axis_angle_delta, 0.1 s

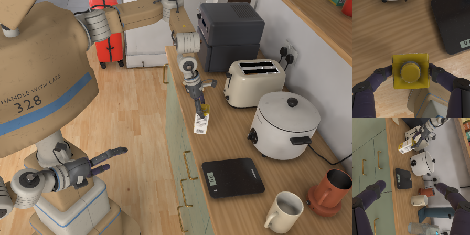R 378 -18 321, 16 92 -37, 49 25 84, 86, tips 0 -52 146, 0 51 147. L 397 455 180, 31 16 -94, 47 -88 0, 48, tips 0 32 145, 0 -33 146. Camera 786 -351 971, -39 61 -69, 81 58 5

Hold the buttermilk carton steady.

right position: 1.1 0.8 -2.4; rotation: 0.34 0.80 -0.50 9.5; gripper: 8.6; thumb: 0.0 0.0 0.0; index: 0.0 0.0 0.0
left position: 1.1 -5.0 0.6; rotation: -0.03 0.04 -1.00 5.6; gripper: 3.3; thumb: 0.0 -2.1 -0.7; index: 0.0 3.3 -1.1
